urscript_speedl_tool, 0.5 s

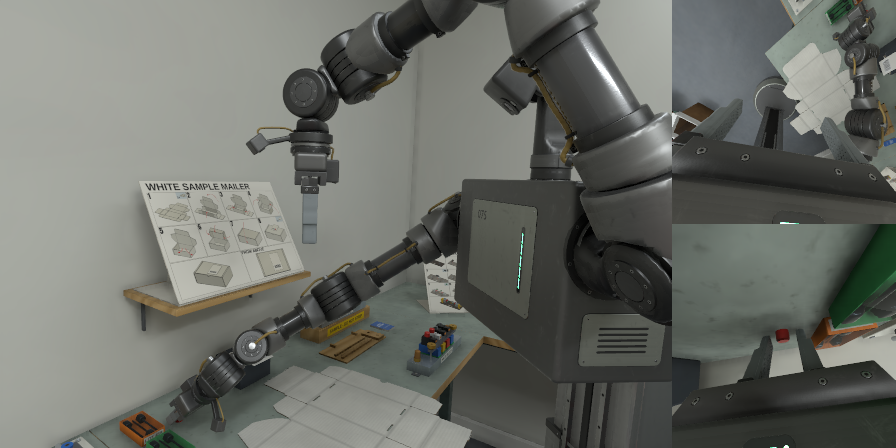R -365 588 893, -62 71 35, -48 1 -88, 34. L -41 88 629, 0 100 0, -8 0 100, 110. Camera 605, 0 12 99, 100 -3 0

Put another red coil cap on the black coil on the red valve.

speedl(in_tool([0.000, 0.000, 0.000, 0.00, 0.00, 0.00]), a=5) # right
rq_move(237) # right
speedl(in_tool([0.000, 0.000, 0.000, 0.00, 0.00, 0.00]), a=5) # left
rq_move(0) # left
